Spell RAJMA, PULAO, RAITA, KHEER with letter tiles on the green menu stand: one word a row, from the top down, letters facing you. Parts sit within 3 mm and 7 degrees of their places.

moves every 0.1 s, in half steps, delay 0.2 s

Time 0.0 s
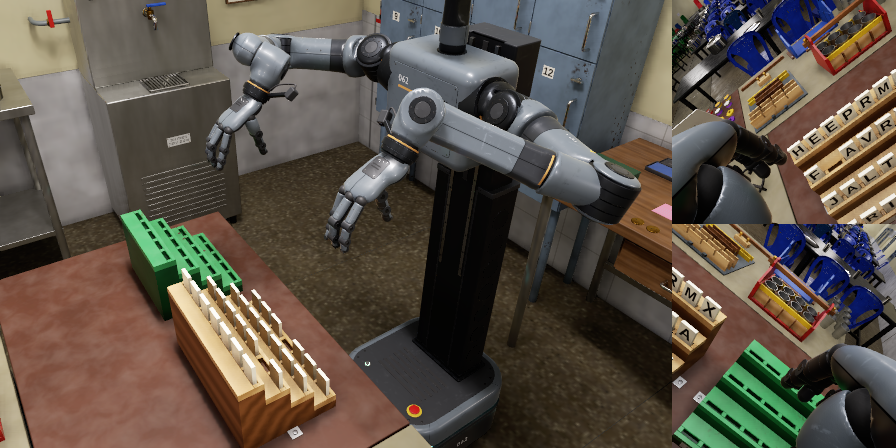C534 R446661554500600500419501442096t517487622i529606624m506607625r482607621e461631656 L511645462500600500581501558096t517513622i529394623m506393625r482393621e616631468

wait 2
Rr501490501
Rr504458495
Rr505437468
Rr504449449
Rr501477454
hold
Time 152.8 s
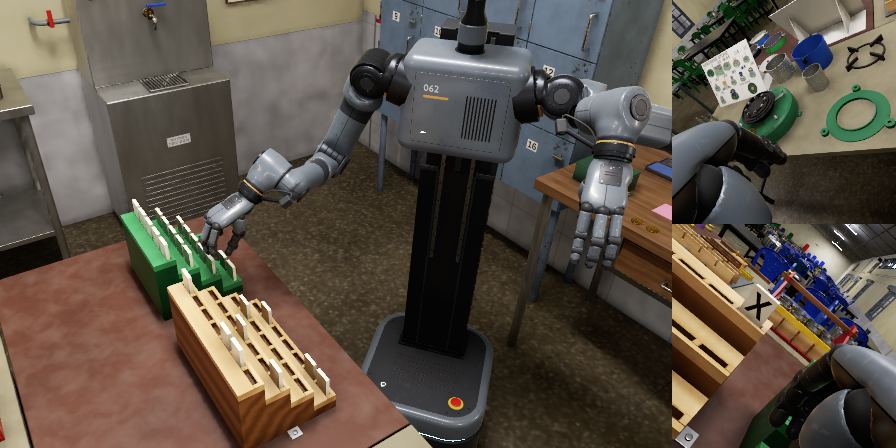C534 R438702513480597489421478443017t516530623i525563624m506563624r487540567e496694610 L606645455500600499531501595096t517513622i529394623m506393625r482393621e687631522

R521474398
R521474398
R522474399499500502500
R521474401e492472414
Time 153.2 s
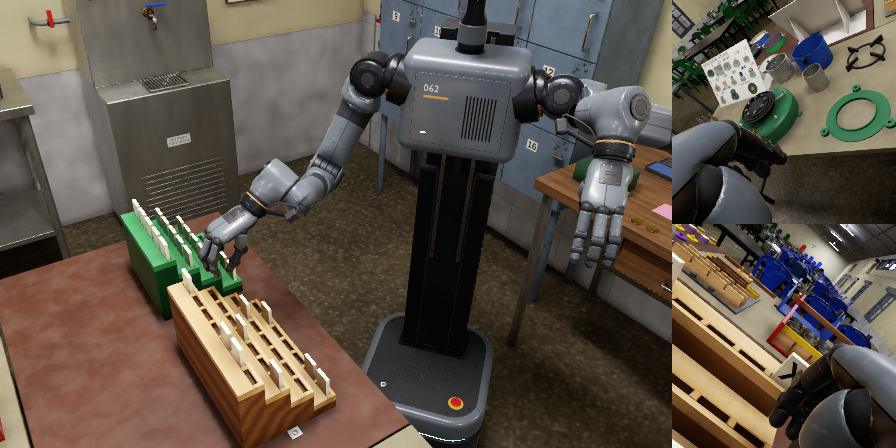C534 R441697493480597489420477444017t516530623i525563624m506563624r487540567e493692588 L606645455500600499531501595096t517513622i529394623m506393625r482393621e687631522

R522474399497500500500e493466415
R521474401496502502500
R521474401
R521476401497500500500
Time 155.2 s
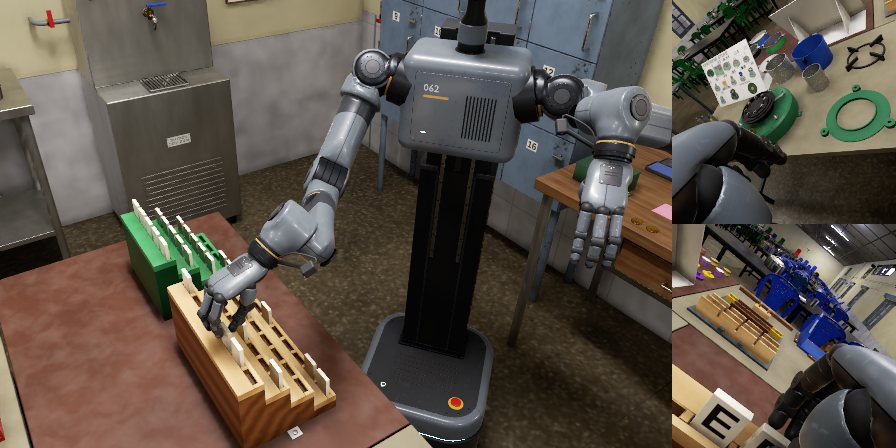C534 R450693447478597487420474446010t517533623i525560624m506559624r487540567e495675552 L606645455500600499531501595096t517513622i529394623m506393625r482393621e687631522

Rt500503500i500496500m500495500
R500498500t500499500i500495500m500501500
R500492500t501507498i500497499m500497498r500500499
R499480502t503522492i499491496m500490495r500500497
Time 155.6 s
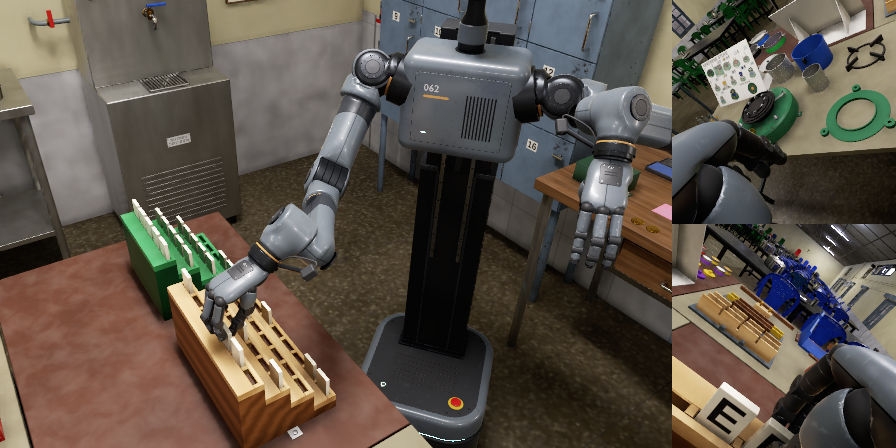C534 R451694447478597486420474446006t516534624i524556625m506556625r487540567e495675552 L606645455500600499531501595096t517513622i529394623m506393625r482393621e687631522

R498464503t505535483i499486493m500484491
R498454509t505536481i499483492m500483490r500500497
R495462526i499482492m500483490r500500497
R489478549t505534482r500500497
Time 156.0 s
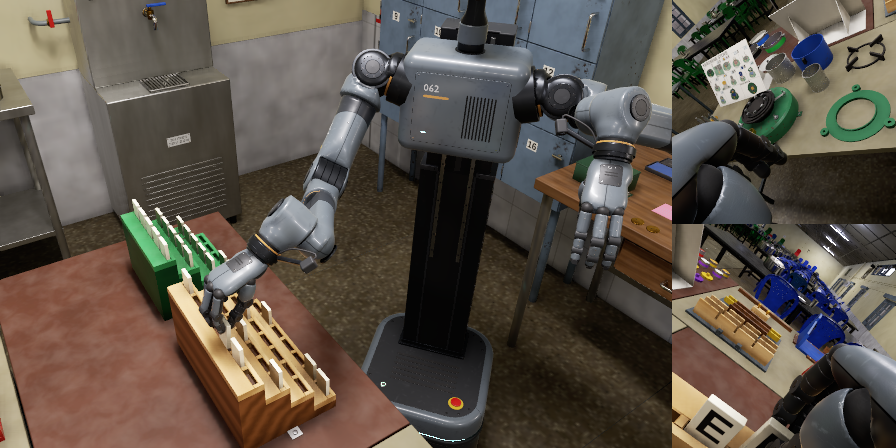C534 R450687447478597486420474446002t516537623i524556624m506555624r487540564e494674552 L606645455500600499531501595096t517513622i529394623m506393625r482393621e687631522

R481500573r500500497e481536556
R475514591501498498500r500500497
R474522603
R474524605r500501498
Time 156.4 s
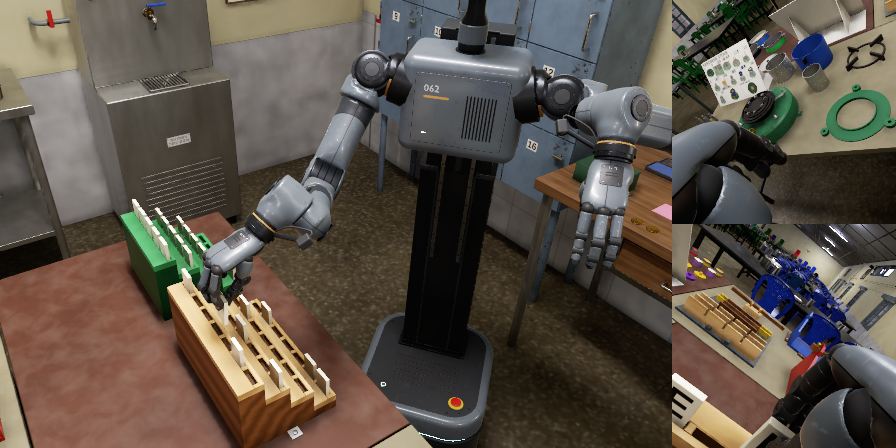C534 R447686462479597486420474445002t516538623i524556624m506555624r487540560e491681563 L606645455500600499531501595096t517513622i529394623m506393625r482393621e687631522

R474524605501500498500
R474524605
R473524607501500498500r500501499
R473524607e506518596
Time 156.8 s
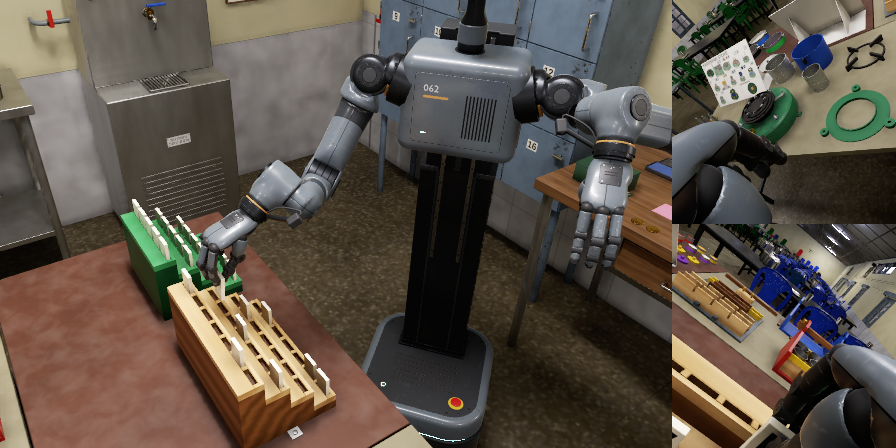C534 R441691488480597486420475445002t516538623i524556624m506555624r487541558e491690583 L606645455500600499531501595096t517513622i529394623m506393625r482393621e687631522

R474524605501498498500e507512598
R474522605
R473522607501500498500
R474522605
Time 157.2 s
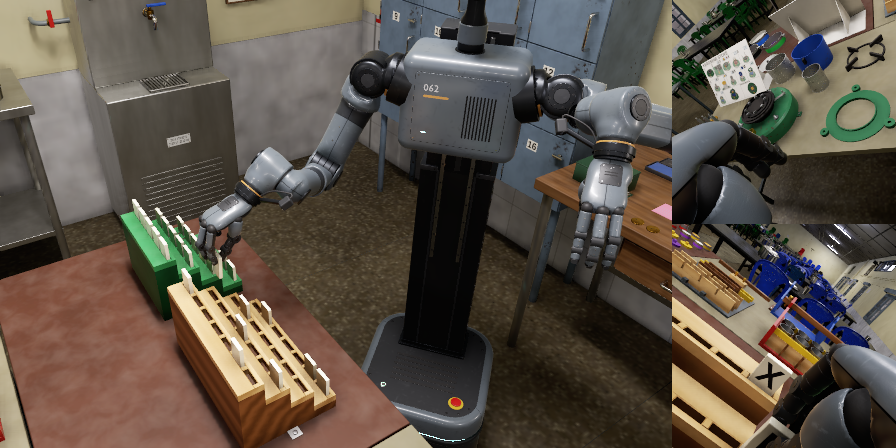C534 R435696512481597486421476444002t516538623i524556624m506555624r487542557e494694605 L606645455500600499531501595096t517513622i529394623m506393625r482393621e687631522

R475522604501500498500
R474524605
R474526605501498498500
R474528603
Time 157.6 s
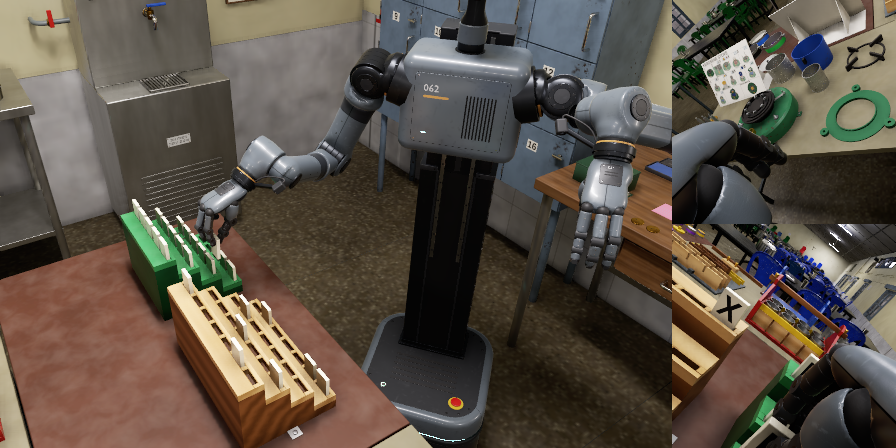C534 R431700532482597486421477444002t516538623i524556624m506555624r487542557e501692624 L606645455500600499531501595096t517513622i529394623m506393625r482393621e687631522

R478538591501500498500
R483550570
R489560544
R495560521
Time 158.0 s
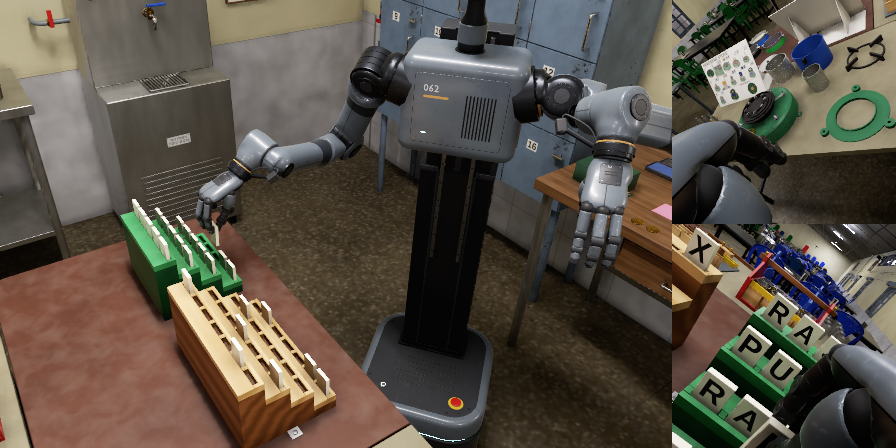C534 R426708552483598486421478443002t516538623i524556624m506555624r487542557e509688639 L606645455500600499531501595096t517513622i529394623m506393625r482393621e687631522

R498550506
R499532502
R500516500
R500506500
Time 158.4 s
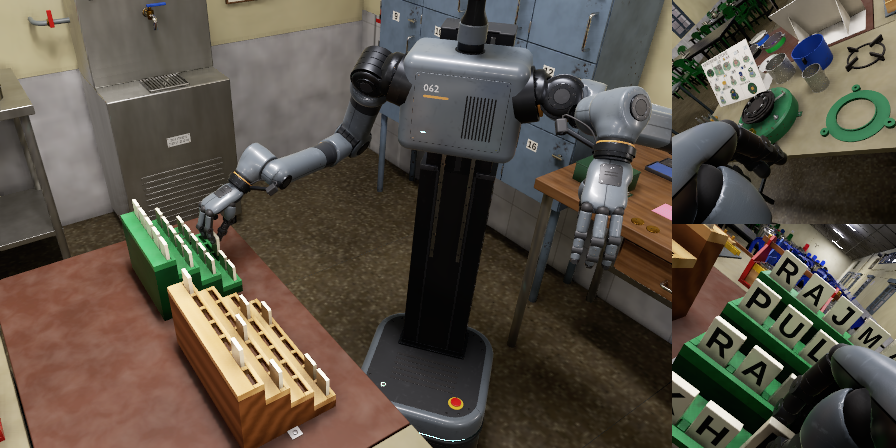C534 R425719555483598487421478443002t516538623i524556624m506555624r487542557e513689639 L606645455500600499531501595096t517513622i529394623m506393625r482393621e687631522

hold
hold
R500504500
R500508500
R500510500e496496505
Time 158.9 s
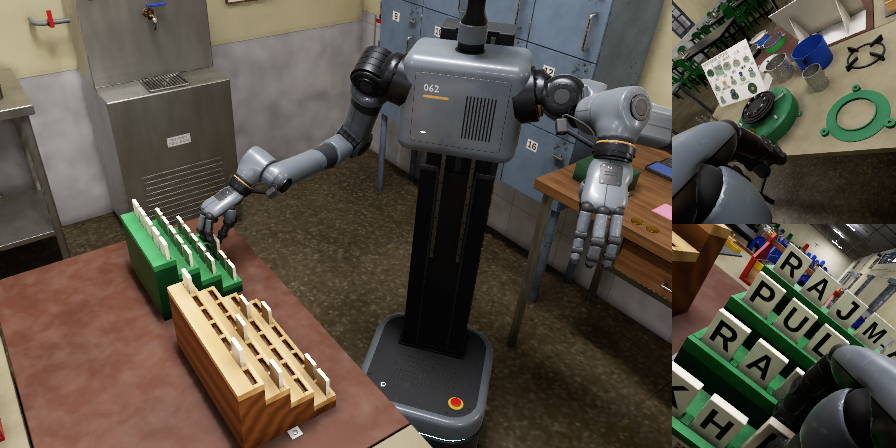C534 R425720555483598487421478443002t516538623i524556624m506555624r487542557e514689639 L606645455500600499531501595096t517513622i529394623m506393625r482393621e687631522

R500514500e496496505
R500518500e501500498
R500518500t504526488i499486493m500487493r500501499e504504495
R500510500500498500500t501509497i500495498m500495498r500501500e502502497
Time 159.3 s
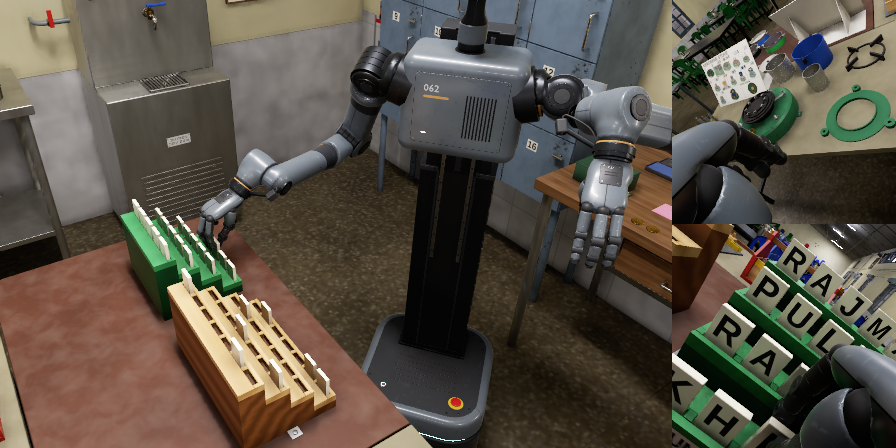C534 R425723555483598487421478443002t516538623i524556624m506555624r487542557e514689640 L606645455500600499531501595096t517513622i529394623m506393625r482393621e687631522

R500506500t500499500i500501500m500501500r500499500e501500498
Rt500499500i500501500r500499501
Rt500499500i500502500m500502500
Rt500499500i500502500m500502500
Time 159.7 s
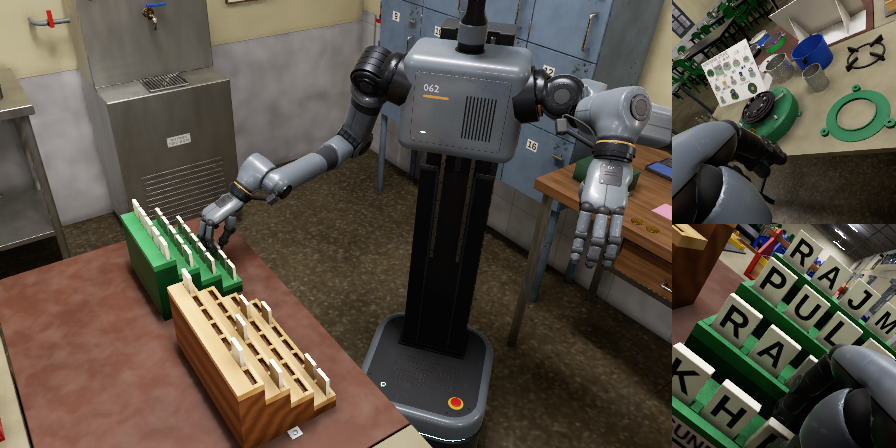C534 R425725555483598486421478442005t516535623i524557624m506556624r487542557e514689639 L606645455500600499531501595096t517513622i529394623m506393625r482393621e687631522

Rt500495500i500505500m500506500r500500501
Rt500494500r500499505
Rt500497500r500499505
Rr500499506
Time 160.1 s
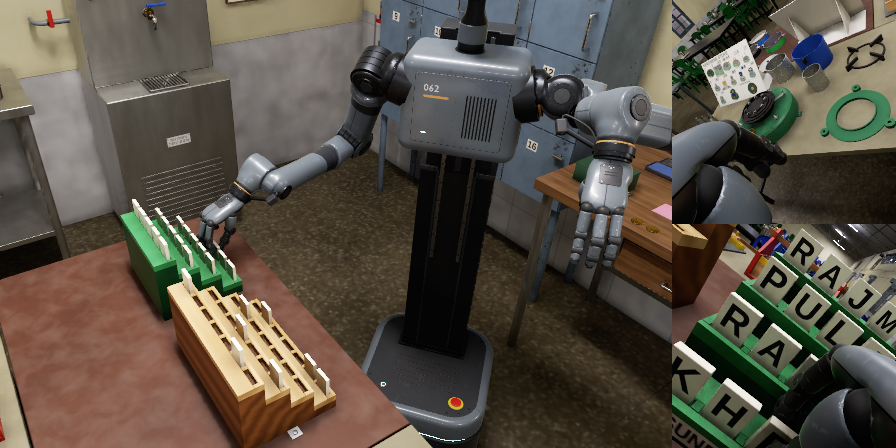C534 R425725555483598487421478442012t516532623i525561624m506561624r487542558e514689639 L606645455500600499531501595096t517513622i529394623m506393625r482393621e687631522

Rr500500505
R500498500
R500494500r500500502
R500478500
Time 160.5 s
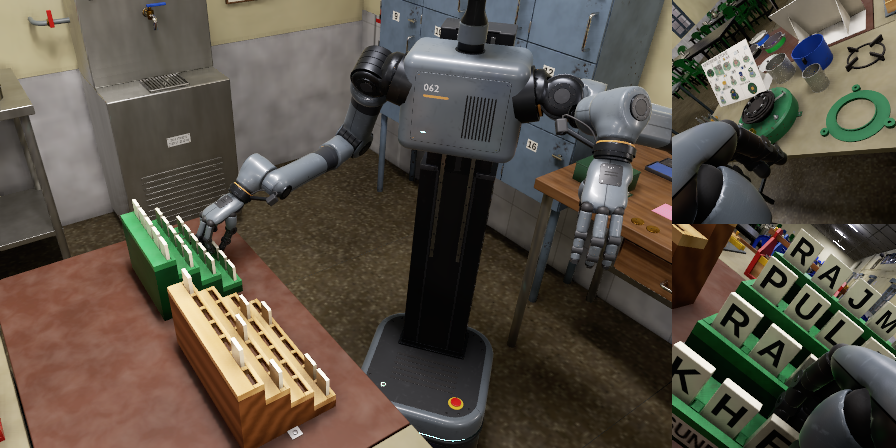C534 R425725555483598487421478442016t516530623i525563624m506563624r487541566e514689639 L606645455500600499531501595096t517513622i529394623m506393625r482393621e687631522

R500460500
R503448492
R507446478
R513454452
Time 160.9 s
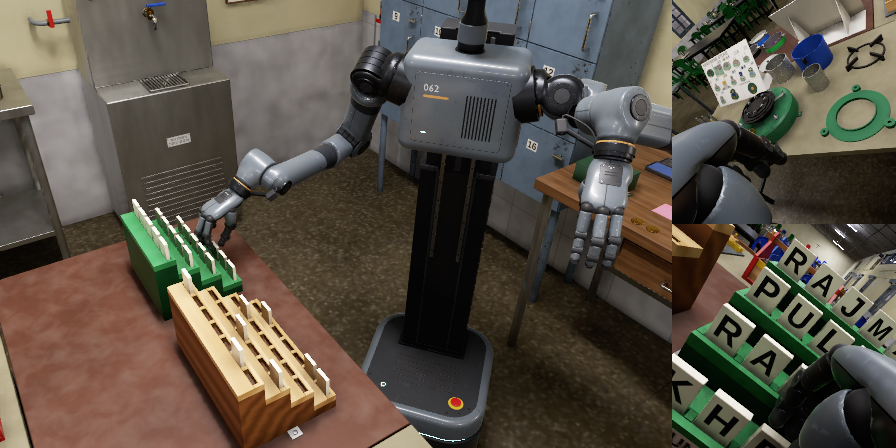C534 R425719554483598487421478442016t516530623i525563624m506563624r487540567e512688640 L606645455500600499531501595096t517513622i529394623m506393625r482393621e687631522

R520466430500502500500
R524474413
R526476405
R528476401500500503500
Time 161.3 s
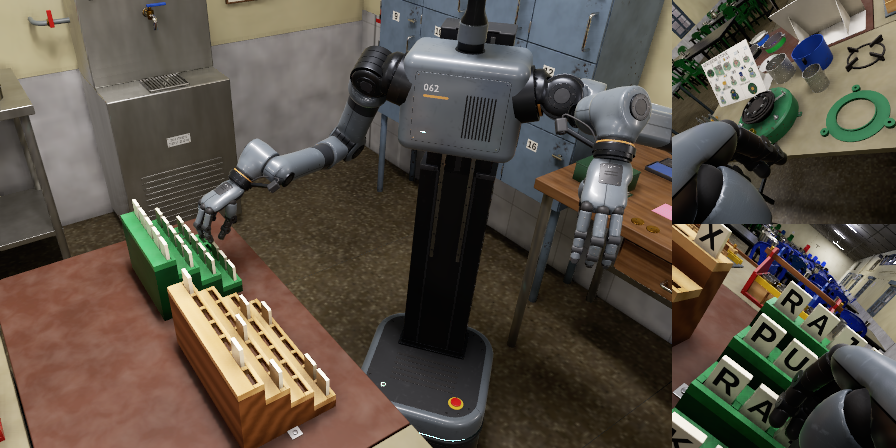C534 R429710543483598486421478443016t516530623i525563624m506563624r487540567e507692630 L606645455500600499531501595096t517513622i529394623m506393625r482393621e687631522

R529476400
R529478400
R528478401e474504418
R528476401499502502500e478500416
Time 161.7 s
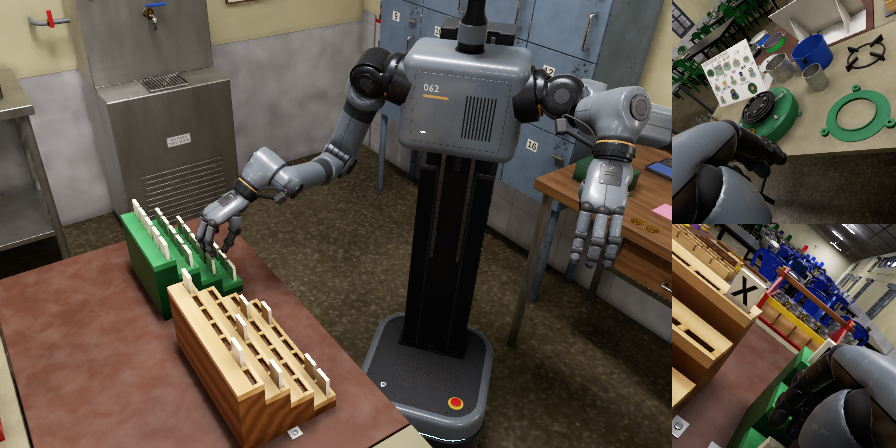C534 R435705521482597487421477443016t516530623i525563624m506563624r487540567e501695612 L606645455500600499531501595096t517513622i529394623m506393625r482393621e687631522

R527476403e484496414
R528478401e487490413
R528478401
R528476401499500502500
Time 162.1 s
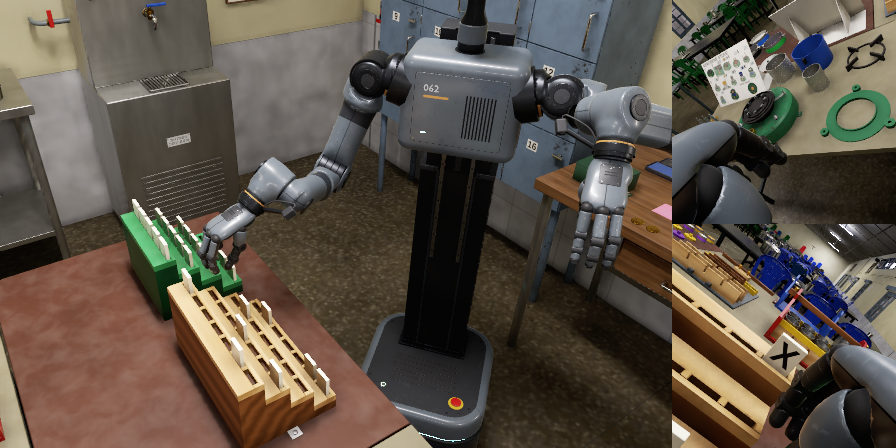C534 R441699496481597487420477444016t516530623i525563624m506563624r487540567e497694593 L606645455500600499531501595096t517513622i529394623m506393625r482393621e687631522

R528476401
R528476401
R528476401499502502500
R528476401
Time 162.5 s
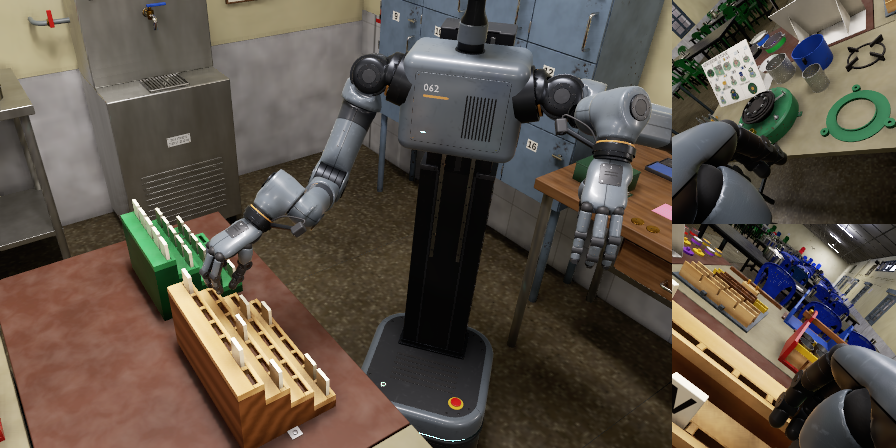C534 R446695477480597487420476445016t516530623i525563624m506563624r487540567e496689574 L606645455500600499531501595096t517513622i529394623m506393625r482393621e687631522

R528476401
R529478404499500502500
R529478404
R524482418
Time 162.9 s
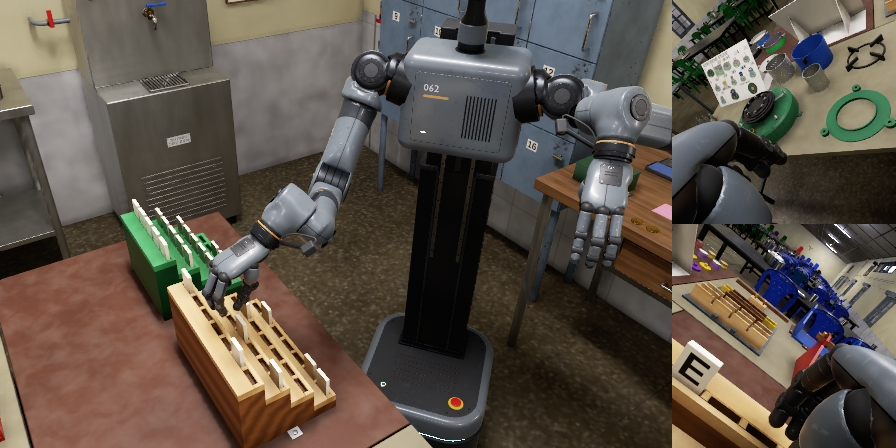C534 R453689452479597487420475446016t516530623i525563624m506563624r487540567e498679555 L606645455500600499531501595096t517513622i529394623m506393625r482393621e687631522

R520486435497500500500e500452453
R513494460e491468476
R504500481e490484490
R499504494
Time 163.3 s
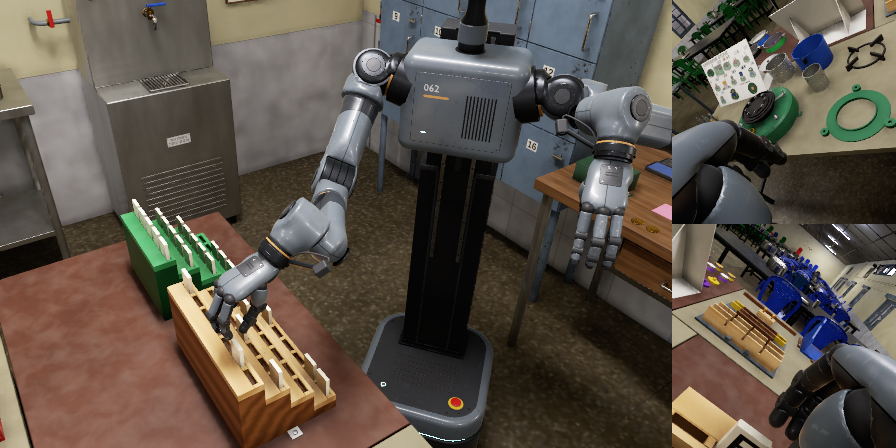C534 R457686438478597487420474446016t516530623i525563624m506563624r487540567e498668544 L606645454500600499531501595096t517513622i529394623m506393625r482393621e687631522

R498504499
hold
hold
hold
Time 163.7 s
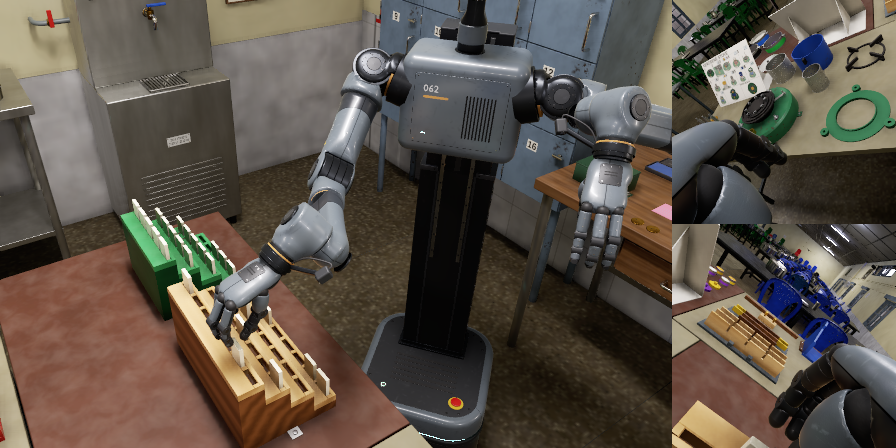C534 R457687437478597486420474446016t516530623i525563624m506563624r487540567e498667543 L606645455500600499531501595096t517513622i529394623m506393625r482393621e687631522

hold
R499514502
R499526502t500501500i500498500m500497500
R499532502t500503500i500496500m500495500
R500526500i500496500
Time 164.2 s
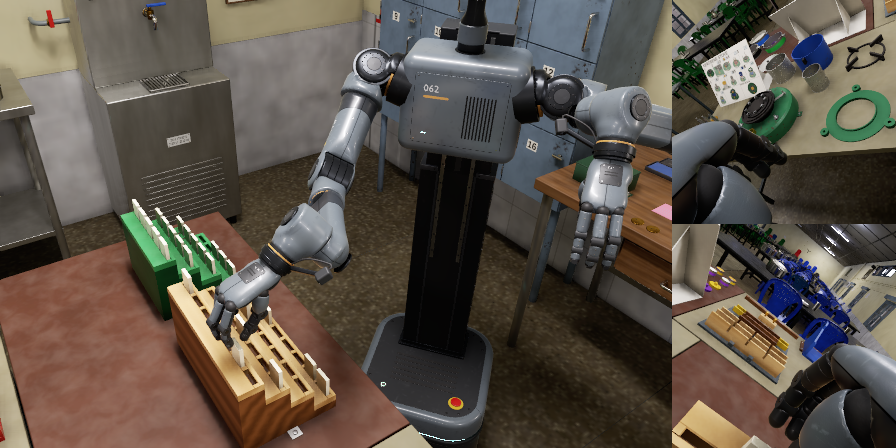C534 R457690437478597486420474446016t516531623i525563624m506563624r487540567e498668544 L606645455500600499531501595096t517513622i529394623m506393625r482393621e687631522

R500516500t500503500i500496500m500495500
R500506500t500503500i500496500m500495500
Ri500495500m500495500
R500498500t500498501i500495500m500499500
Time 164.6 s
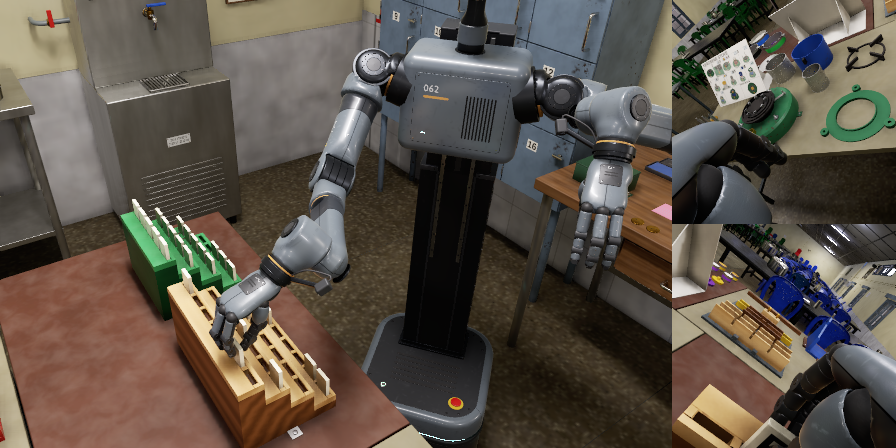C534 R457694437478597486420474446007t516534623i524558625m506557625r487540567e498669545 L606645455500600499531501595096t517513622i529394623m506393625r482393621e687631522

R500490500t501505499i500497499m500497498
R500480500t503521492i499492496m500491495r500500498
R499464502t505534484i499486493m500485491r500500497
R497452508t505536481i499484492m500483490
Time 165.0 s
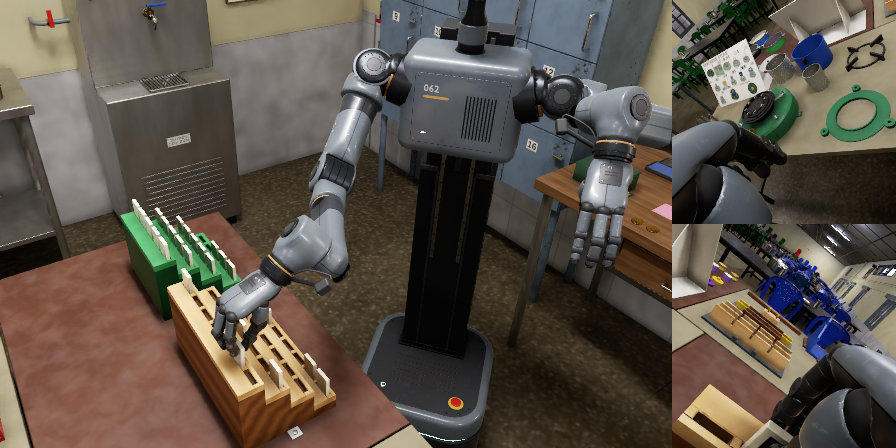C534 R457692437478597486420474446004t517534623i524555624m506555624r487540566e498669544 L606645455500600499531501595096t517513622i529394623m506393625r482393621e687631522

R491460526t505534483i499482492r500500497
R484478548r500500497
R476498572r500500497
R472512589r500500497
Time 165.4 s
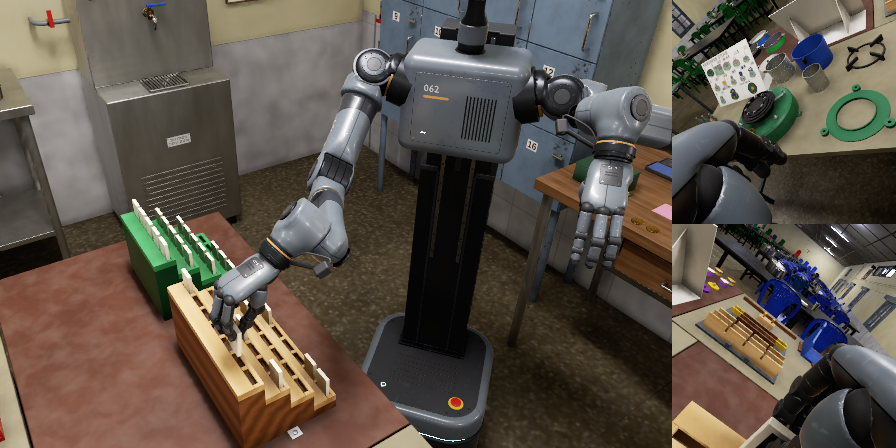C534 R456684441478597486420474446002t516537623i524555624m506554624r487540563e496671547 L606645455500600499531501595096t517513622i529394623m506393625r482393621e687631522

R469518599501498498500
R467520605r500501497
R467520605e482542589
R468520603
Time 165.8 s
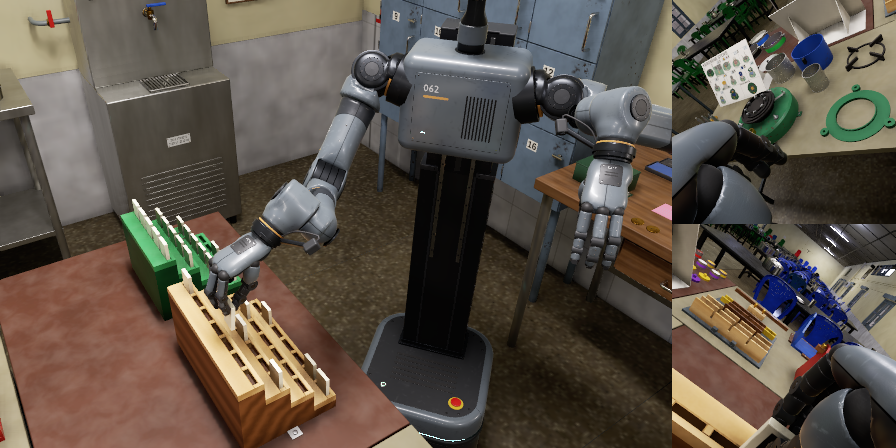C534 R449687463479597486420475445002t516537623i524555624m506554624r487541559e493683564 L606645455500600499531501595096t517513622i529394623m506393625r482393621e687631522

R468518603501500498500r500501499
R468520603
R467520605
R467520605501498498500
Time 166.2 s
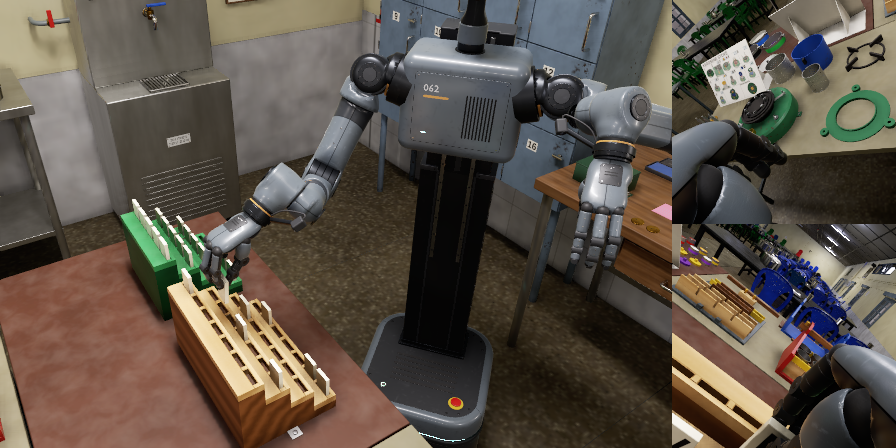C534 R442691486480597486420475445002t516537623i524555624m506554624r487542557e491690584 L606645455500600499531501595096t517513622i529394623m506393625r482393621e687631522

R469518602
R468518603
R469520602501500498500e510500590
R468520603
